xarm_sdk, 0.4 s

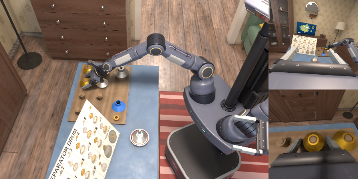R 682 -510 32, 65 -32 -68, -44 -90 0, 91. L 300 287 412, 77 -64 -7, -63 -77 8, 110. Base. Camera 816 534 1213, -25 -57 -78, -91 41 0
right.set_servo_cartesian([682.0, -510.0, 32.2, 179.8, -46.8, -26.1])
right.set_gripper_position(700)
left.set_servo_cartesian([300.2, 287.2, 412.1, 129.8, -83.8, 10.6])
left.set_gripper_position(850)
base.move(0.0, 0.0, 0.0)

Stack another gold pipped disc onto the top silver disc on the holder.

right.set_servo_cartesian([682.5, -510.0, 34.8, 179.8, -46.8, -26.2])
right.set_gripper_position(491)
left.set_servo_cartesian([300.3, 287.3, 412.1, 129.6, -83.8, 10.8])
